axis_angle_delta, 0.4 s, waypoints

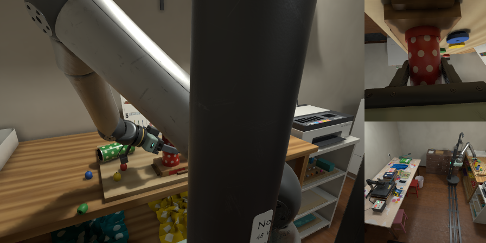R 457 -18 99, 9 -86 -49, 99 11 0, 57. Base. Camera -148 221 419, 86 -40 -33, -42 -91 1

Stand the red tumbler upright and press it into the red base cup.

position: 0.0 0.0 -0.2; rotation: 0.97 0.05 0.24 0.3; gripper: 7.5
base: 0.0 0.0 0.0
